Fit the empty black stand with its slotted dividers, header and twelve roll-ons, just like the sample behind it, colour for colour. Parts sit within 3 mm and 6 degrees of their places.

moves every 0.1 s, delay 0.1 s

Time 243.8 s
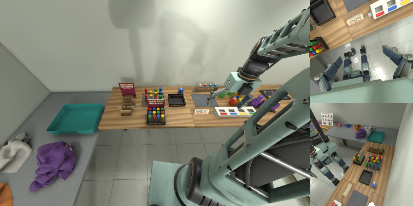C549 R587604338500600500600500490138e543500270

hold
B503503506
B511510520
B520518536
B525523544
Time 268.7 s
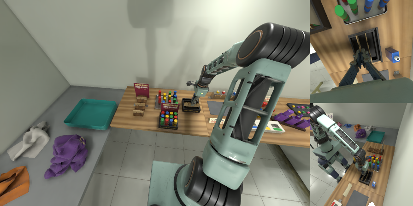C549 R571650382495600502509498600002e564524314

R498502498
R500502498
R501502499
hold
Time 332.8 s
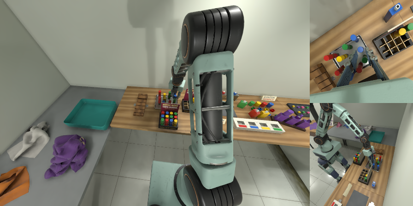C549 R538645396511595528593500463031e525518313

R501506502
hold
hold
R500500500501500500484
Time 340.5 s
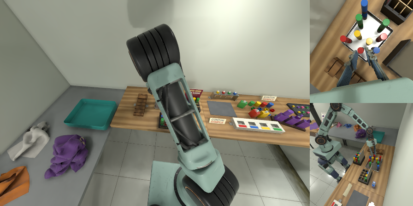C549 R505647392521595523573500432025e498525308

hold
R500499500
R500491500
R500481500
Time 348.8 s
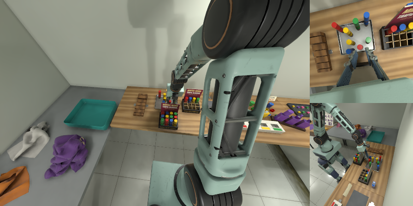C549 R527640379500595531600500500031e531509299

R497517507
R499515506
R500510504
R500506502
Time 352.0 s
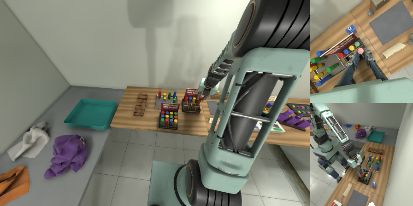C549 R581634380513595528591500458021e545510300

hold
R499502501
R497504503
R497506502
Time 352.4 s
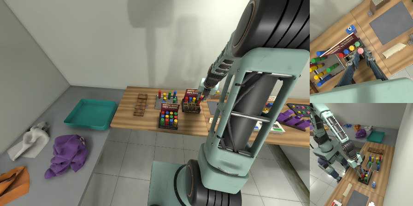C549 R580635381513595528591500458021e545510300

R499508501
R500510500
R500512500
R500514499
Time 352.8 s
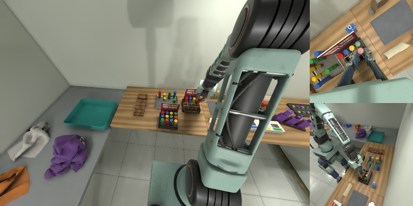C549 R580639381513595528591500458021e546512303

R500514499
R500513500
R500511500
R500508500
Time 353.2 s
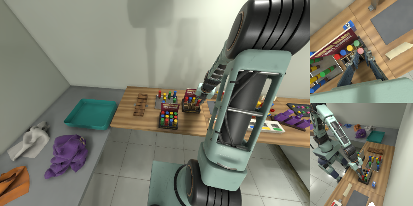C549 R580645381513595528591500458021e547514307

R500504500
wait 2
R500500500
hold
R500500500499500499510
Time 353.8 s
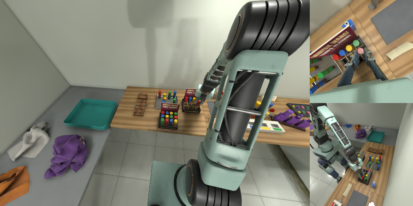C549 R580646381513595528591500458021e547514307

R500500500499500499505
R499500500500500500500
hold
R500499499
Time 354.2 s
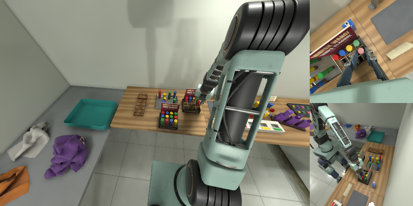C549 R580646381514595528591499458026e547514307

R499493498
R497486496
R495479495500501500500
R491477495500502500505
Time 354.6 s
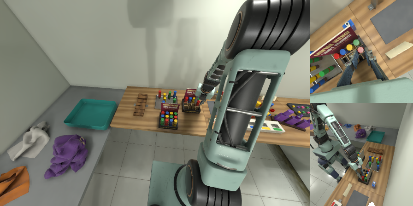C549 R579642380514595528591499458026e545512303

R480481498500504500500
R468487501500507500500
R458493505499509501500
R452496508500512501500
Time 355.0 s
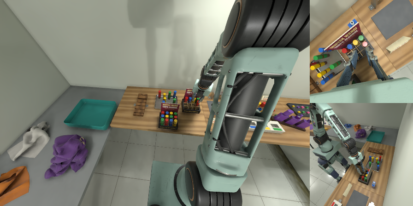C549 R571635379515595527588499453031e538509299

R449499509500513500500
R448500509500514500500
R450501509500513500500
R454503508500511500500
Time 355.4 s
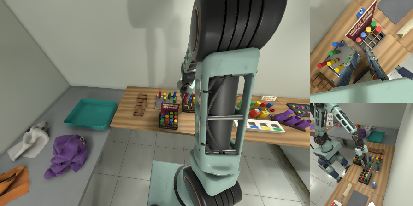C549 R547634382520595523576500435031e520511300

R462506507501508500500
R472508507501506500500
R486510505
R497511504500501501500
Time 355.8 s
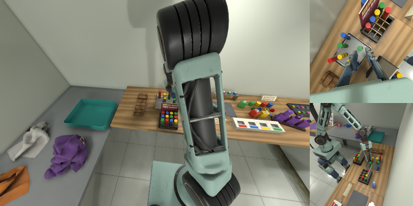C549 R533636385523595521568500427031e512514302

hold
R501502500
hold
R500500500
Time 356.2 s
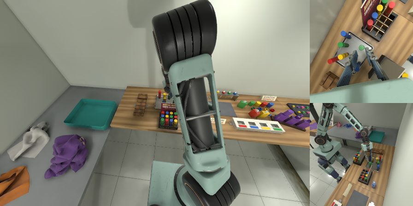C549 R532639386523595521568500426031e511516304

R501501501
R503507500
R505514500
R505516501
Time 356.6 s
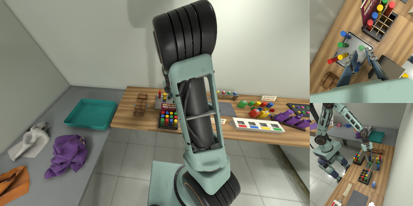C549 R533641386523595521568500426031e511517306

R503515503
R502511502
R502506502
hold
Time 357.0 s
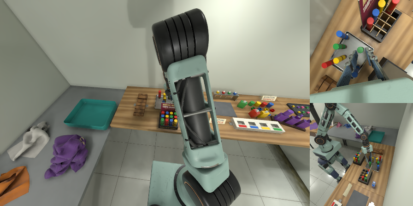C549 R534647387522595521568500426031e511519309

hold
R500500500500500500484
hold
R500500500
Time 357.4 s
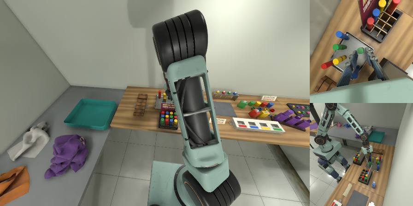C549 R535647387522595521568500426025e511520309

hold
R500499500
R500492500
R500484500
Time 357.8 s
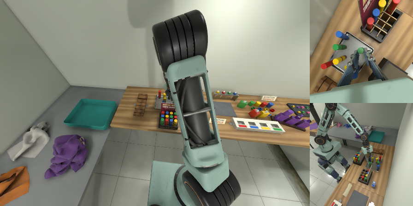C549 R535647387522595521568500426021e511520309

R502475499
R506468498
R514469496
R522474495500500499500e509489486
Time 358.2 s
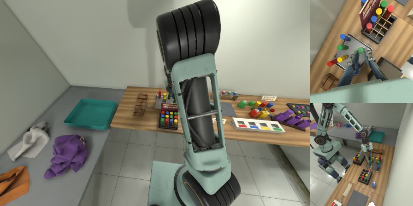C549 R536635386522595521568501427021e515513302

R534483492
R541490490
R547496489501500499500
R548501490
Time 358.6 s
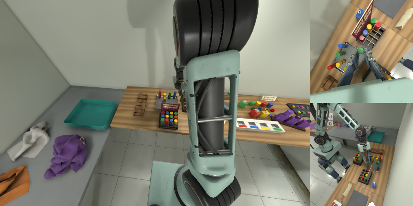C549 R549629384523595521568500427021e520511299

R544506494
R537510498
R525511501
R514509502
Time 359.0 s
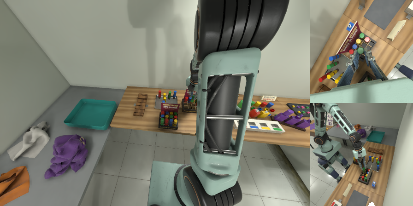C549 R569632381524595522568500427021e528511302

R505504502
R501501501
R500500500
hold
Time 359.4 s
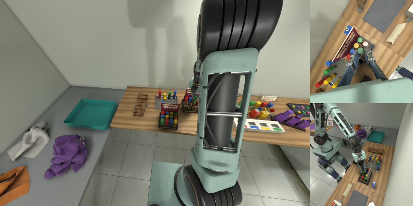C549 R571634382524595522568500427021e529512303

hold
R500503500500501499500
R500506501
R500507501500500499500
R501508500
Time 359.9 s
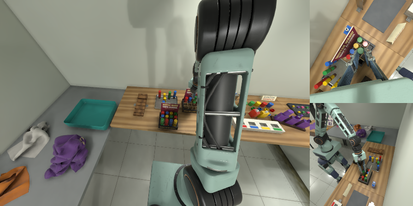C549 R571635382525594522567499426021e528512304

R501510500
R500512500
R500513500
R500515500
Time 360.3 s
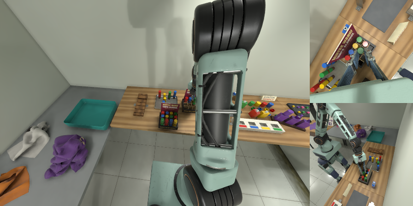C549 R572639382525594522568499426021e528514307

R499515500
R499512500
R500508500
R500505500
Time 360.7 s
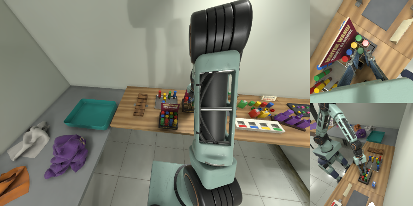C549 R571646382525594522568499426021e528517311

R500502500
hold
hold
R500501500500500500510
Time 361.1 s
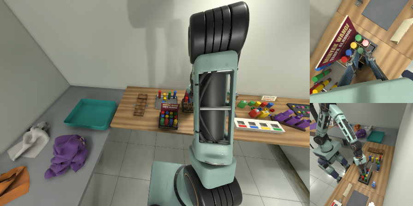C549 R571646382525594522568499426021e528517311

R500501500500500500505
hold
hold
R499496499
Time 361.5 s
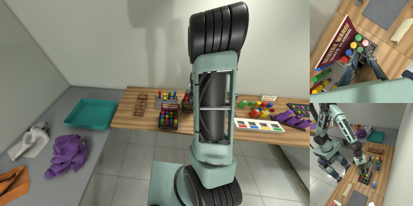C549 R571647382525594522568499426026e528517311

R497490497
R494483496
R491478496
R485479499499498500505
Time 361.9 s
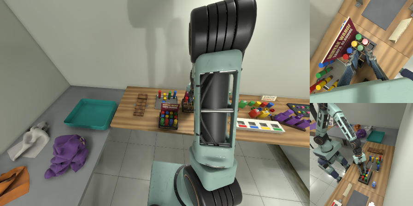C549 R570641381525594523568499426026e527515308

R476484504499496500500
R465490509499494501500
R457494513499493501500
R454497516499492501500
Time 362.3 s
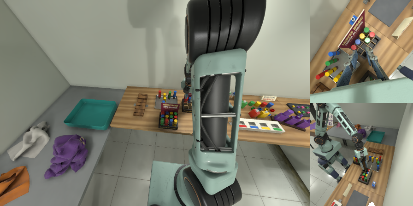C549 R555635384523595523573499432031e522512302

R452499517500490501500
R452500517500490501500
R453500516500490501500
R453501517500490501500
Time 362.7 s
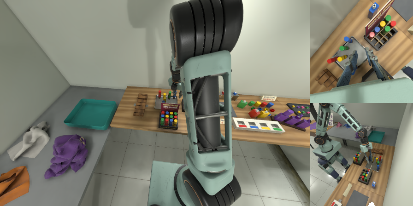C549 R537634390519595525581499442031e518513303

R455502517500491501500
R460505515500493501500
R468507514500495500500
R480509510500497500500
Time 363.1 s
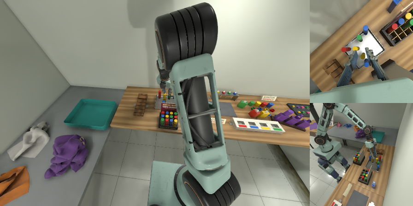C549 R519636396515595527588500452031e512517306

R492510506
R499508504
hold
hold
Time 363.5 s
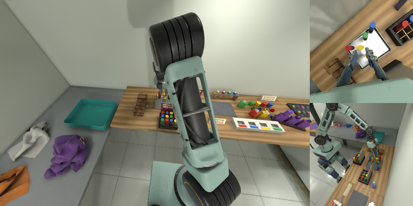C549 R515640399515595527589500454031e509521310

hold
R501500500
hold
R500501500
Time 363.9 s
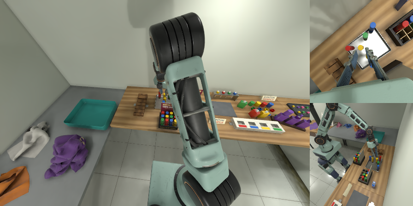C549 R515639399514595527589500454031e509520310

R501507502
R502513504
R502515505
R502514503
